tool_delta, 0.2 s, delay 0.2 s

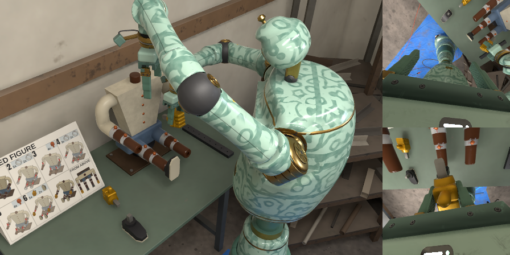R -41 934 1255, -10 99 -10, 60 14 79, 42. L -94 612 991, 0 100 0, 17 0 99, 110. Base. Camera 1268, 1 61 79, 100 -2 0

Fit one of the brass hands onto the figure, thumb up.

R470400549488511504489 L500500500500500500500 B500500500
